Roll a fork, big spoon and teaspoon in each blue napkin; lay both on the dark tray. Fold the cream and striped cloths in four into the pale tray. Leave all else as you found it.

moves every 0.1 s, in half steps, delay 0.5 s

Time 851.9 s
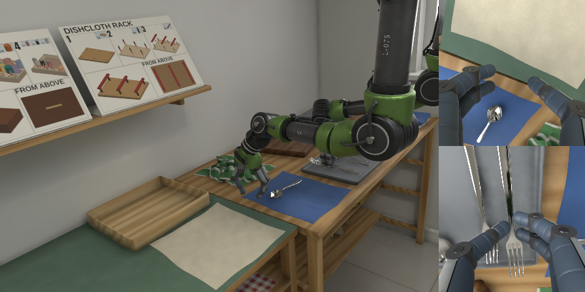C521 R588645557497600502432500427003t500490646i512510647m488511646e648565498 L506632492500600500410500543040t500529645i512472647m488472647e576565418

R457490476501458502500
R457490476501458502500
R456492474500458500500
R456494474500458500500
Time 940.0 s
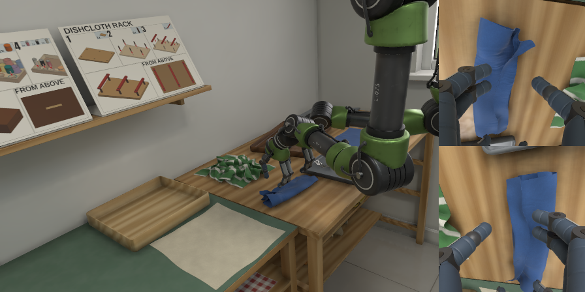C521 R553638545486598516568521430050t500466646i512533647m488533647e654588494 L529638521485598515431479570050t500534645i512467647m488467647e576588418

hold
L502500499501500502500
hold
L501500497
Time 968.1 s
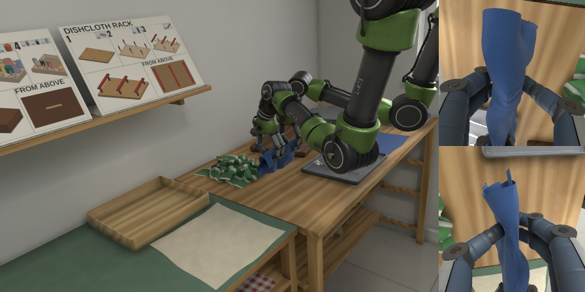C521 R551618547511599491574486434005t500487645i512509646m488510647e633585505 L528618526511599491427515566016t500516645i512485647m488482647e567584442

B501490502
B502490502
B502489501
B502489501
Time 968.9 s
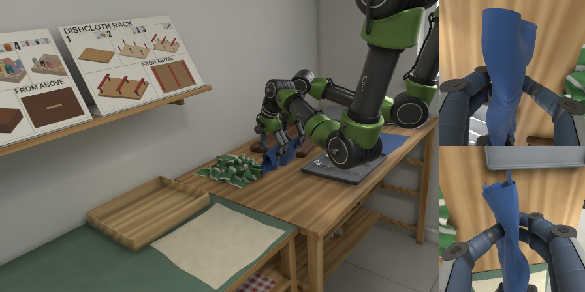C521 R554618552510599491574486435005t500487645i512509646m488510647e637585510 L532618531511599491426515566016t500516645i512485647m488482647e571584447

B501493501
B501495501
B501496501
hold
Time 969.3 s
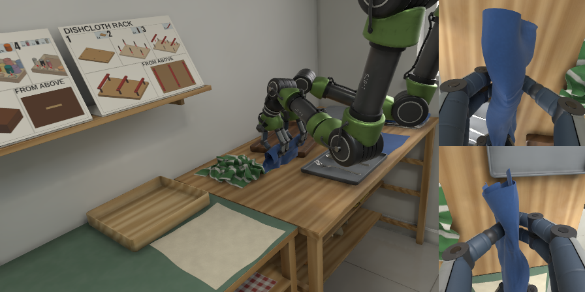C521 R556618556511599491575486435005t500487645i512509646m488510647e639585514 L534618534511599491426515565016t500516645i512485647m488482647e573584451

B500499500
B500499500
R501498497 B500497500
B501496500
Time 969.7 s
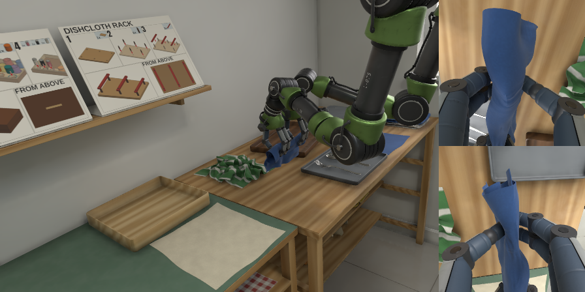C521 R558618557510599491575486435005t500487645i512509646m488510647e640585516 L535618536511599491425515565016t500516645i512485647m488482647e575584453

B501494501
B501493501
B501492501
L502498499 B502491501
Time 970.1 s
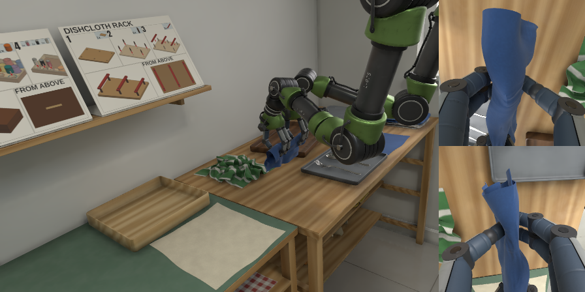C521 R558618558511599491575486435005t500487645i512509646m488510647e641585517 L535618536511599491425515565016t500516645i512485647m488482647e575584453

B502490502
B502490502
B502490502
B502489501
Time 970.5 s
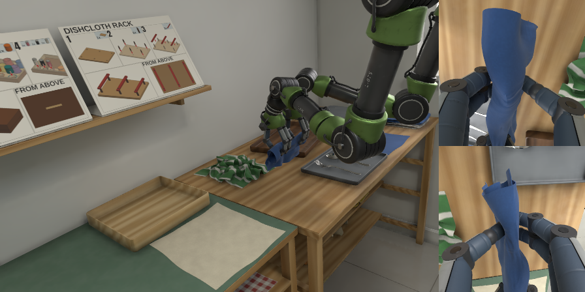C521 R559618560511599491575486435005t500487645i512509646m488510647e642585519 L537618538511599491425515565016t500516645i512485647m488482647e576584455

B502489501
B502490501
B502491502
B501491502
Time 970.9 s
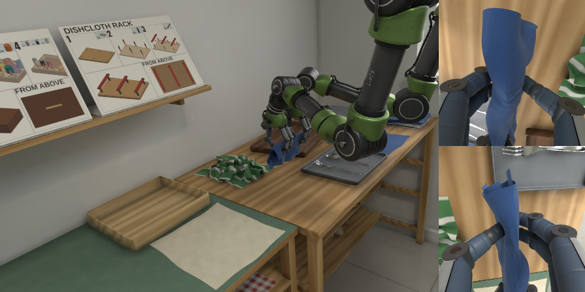C521 R561618563511599491575486436005t500487645i512509646m488510647e644585522 L538618541511599491425515565016t500516645i512485647m488482647e579584458

B501492501
B501494501
B501495501
hold
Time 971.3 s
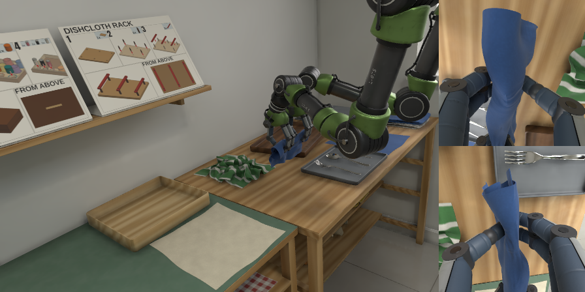C521 R563618566511599491575486436005t500487645i512509646m488510647e646585526 L541618544511599491425515564016t500516645i512485647m488482647e581584462

B500498500
hold
B501498500
B501497500
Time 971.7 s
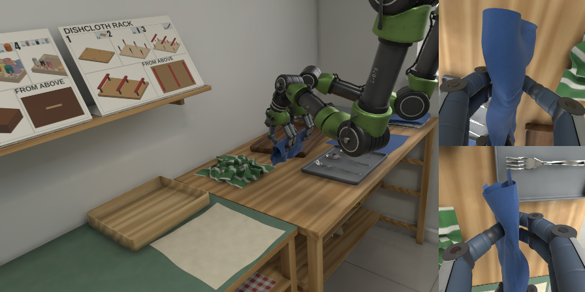C521 R564618568511599491576486436005t500487645i512509646m488510647e648585528 L542618546511599491425515564016t500516645i512485647m488482647e583584464

B501495501
B501494501
B501492501
B501491501
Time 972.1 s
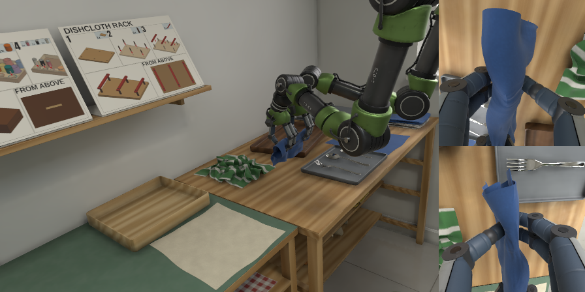C521 R565618569511599491576486436005t500487645i512509646m488510647e648585529 L542618547511599491425515564016t500516645i512485647m488482647e584584465

B502491501
B502490502
B502490502
B502489502
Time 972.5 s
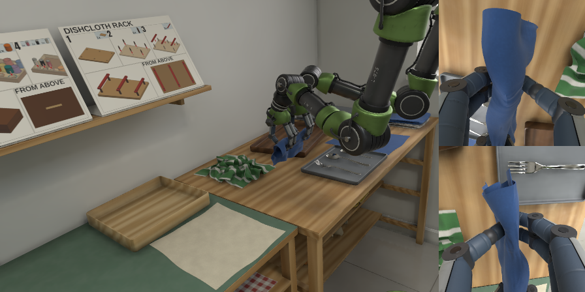C521 R565618570511599491576486436005t500487645i512509646m488510647e649585531 L543618548511599491424515564016t500516645i512485647m488482647e584584466

B502490501
B502489501
B502490501
B502491502
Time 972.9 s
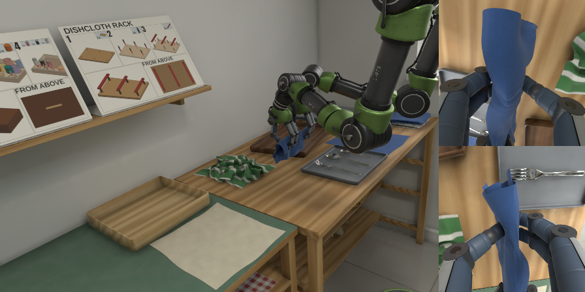C521 R567618573511599491576486437005t500487645i512509646m488510647e651585534 L545618551511599491424515564016t500516645i512485647m488482647e586584469

B501493501
B501494501
B501495501
B501496501
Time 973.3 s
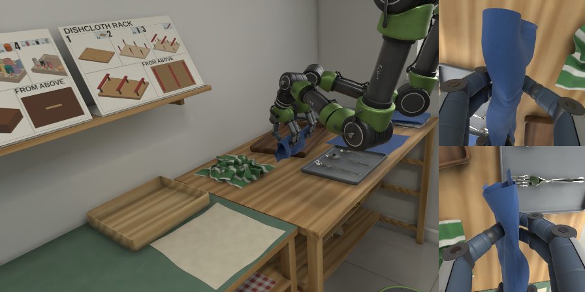C521 R569618577511599491576486437005t500487645i512509646m488510647e653585537 L547618555511599491424515563016t500516645i512485647m488482647e589584472

hold
B500499500
B500499500
B500497500
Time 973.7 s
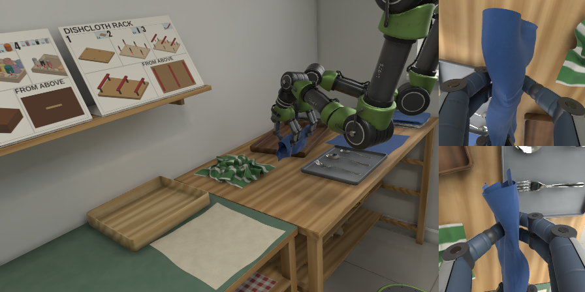C521 R571618579511599491577486437005t500487645i512509646m488510647e655585540 L549618557511599491424515563016t500516645i512485647m488482647e591584475

B501495501
B501494501
B501493501
B501492501
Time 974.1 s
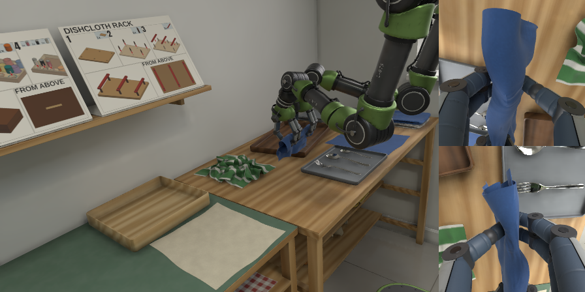C521 R571618580511599491577486437005t500487645i512509646m488510647e655585541 L549618558511599491424515563016t500516645i512485647m488482647e591584476

B502490502
B502490502
B502490501
B502490501
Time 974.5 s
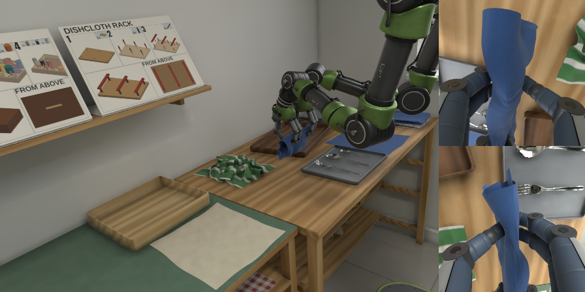C521 R572618581511599491577486437005t500487645i512509646m488510647e656585543 L550618559512599491424515563016t500516645i512485647m488482647e592584477

B502489501
B502489502
B502490502
B502491502
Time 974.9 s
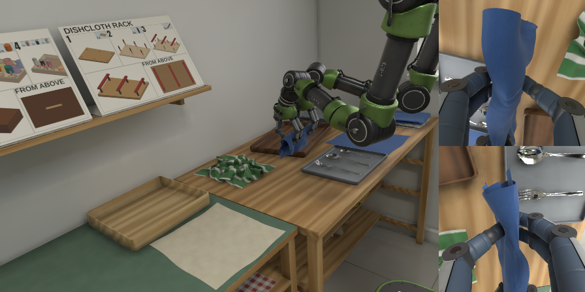C521 R573618584511599491577486438005t500487645i512509646m488510647e658585546 L552618562512599491423515562016t500516645i512485647m488482647e594584480

B501491501
B501492501
B501494501
B501496501
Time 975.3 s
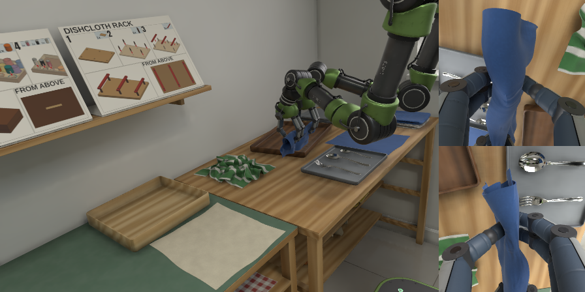C521 R575618587511599491577486438005t500487645i512509646m488510647e660585549 L554618565512599491423515562016t500516645i512485647m488482647e597584484

B500497500
hold
hold
B501499500
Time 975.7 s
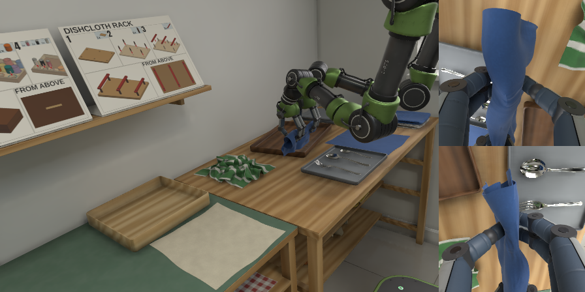C521 R577618590511599491578486438005t500487645i512509646m488510647e661585553 L555618568512599491423515562016t500516645i512485647m488482647e599584486

B501497501
B501494501
B501493501
B502492501
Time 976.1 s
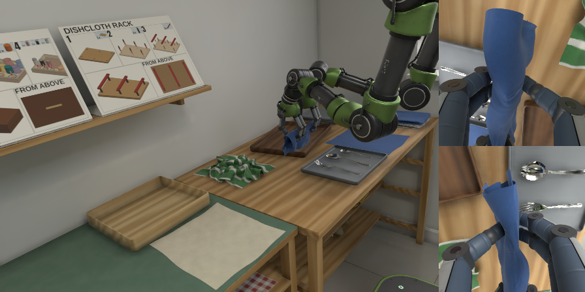C521 R578618591511599491578486438005t500487645i512509646m488510647e662585554 L556618568512599491423515562016t500516645i512485647m488482647e599584487

B502491501
B502490501
B501490502
B502490502
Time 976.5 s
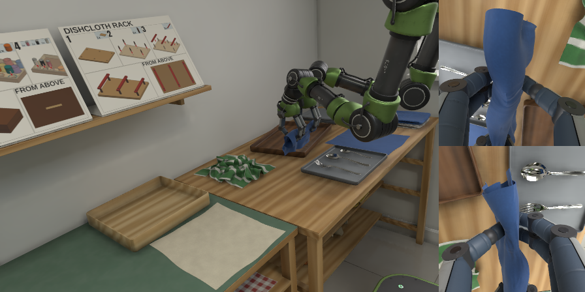C521 R578618592511599492578486439005t500487645i512509646m488510647e663585555 L556618569512599491423515562016t500516645i512485647m488482647e600584488

B502489502
B502489501
B502490501
B502491501
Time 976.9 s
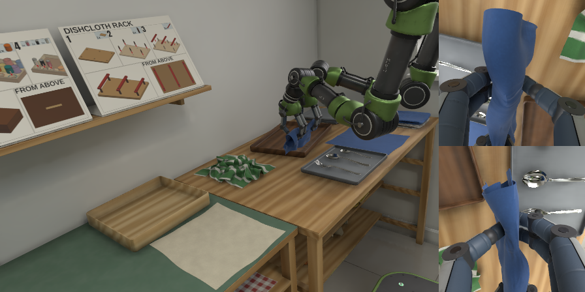C521 R580618595511599491578486439005t500487645i512509646m488510647e664585558 L558618573512599491422515561016t500516645i512485647m488482647e602584491

B502491502
B501492502
B501493501
B501495500
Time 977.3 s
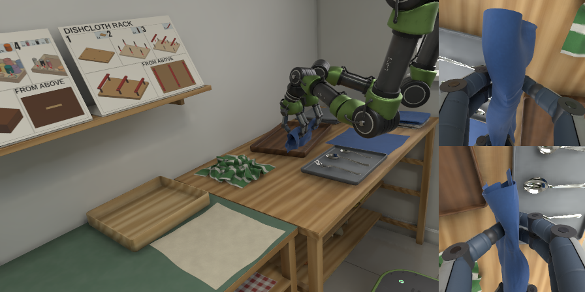C521 R582618598511599492578486439005t500487645i512509646m488510647e666585562 L560618576512599491422515561016t500516645i512485647m488482647e604584495

B501496500
hold
hold
B500499500
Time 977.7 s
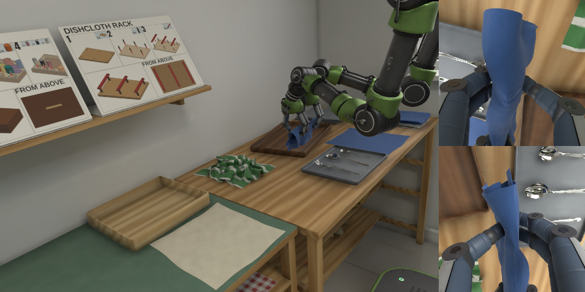C521 R583618601511599492578486440005t500487645i512509646m488510647e668585565 L562618578512599491422515561016t500516645i512485647m488482647e606584498

B500497501
B501495501
B501494501
B501493501
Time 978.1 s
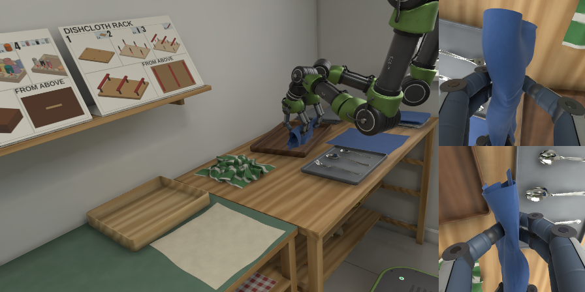C521 R584618602511599491578486440005t500487645i512509646m488510647e669585566 L562618580512599491422515561016t500516645i512485647m488482647e607584499

B501492501
B502491501
B502490501
B502490502
